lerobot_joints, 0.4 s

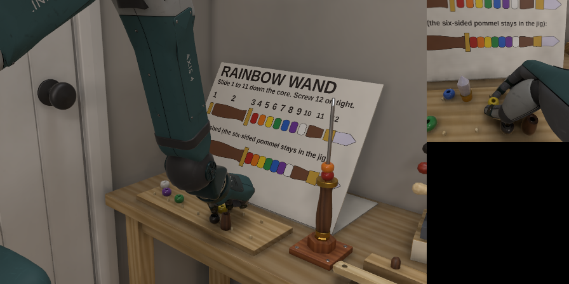R joints 9 54 109 -34 53, 673 -63 26, 48 41 -78, 65 -76 0, 7, tips 16 32 124, 15 63 125, 6 44 72. Torso joints 632. Camera -128 -325 434, 90 32 -31, 33 -94 0
{"j1.pos": 9.3, "j2.pos": 53.8, "j3.pos": 108.8, "j4.pos": -34.3, "j5.pos": 53.4, "grip.pos": 7, "thumb_x.pos": 16.1, "thumb_y.pos": 31.8, "thumb_z.pos": 124.5, "index_x.pos": 15.3, "index_y.pos": 63.4, "index_z.pos": 125.4, "middle_x.pos": 6.5, "middle_y.pos": 43.8, "middle_z.pos": 72.2, "t1.pos": 631.9}

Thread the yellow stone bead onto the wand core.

{"j1.pos": 9.4, "j2.pos": 50.7, "j3.pos": 110.3, "j4.pos": -32.7, "j5.pos": 53.3, "grip.pos": 0, "thumb_x.pos": 15.2, "thumb_y.pos": 36.4, "thumb_z.pos": 123.3, "index_x.pos": 15.7, "index_y.pos": 58.9, "index_z.pos": 124.0, "middle_x.pos": 6.5, "middle_y.pos": 44.1, "middle_z.pos": 68.3, "t1.pos": 631.9}
